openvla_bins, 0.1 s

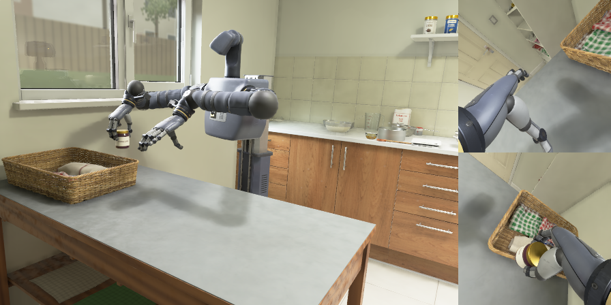R -465 -72 1510, 2 96 27, -63 22 -74, 51, tips 15 14 124, 24 79 125, 6 80 125, -10 42 56, -22 42 51. L -242 -4 1241, -11 98 14, 72 -3 70, 96, tips 15 36 106, 21 -130 107, 4 -130 108, -13 -131 104, -30 -124 84. Base. Camera 463, 4 -98 -21

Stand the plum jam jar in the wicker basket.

130 130 119 128 124 127 95 128 128 128 128 128 128 128 128 128 128 128 128 128 128 128 128 128 128 128 128 128 255 128 128 128 128 128 128 128 128 128 128 128 128 128 128 128 128 128 128
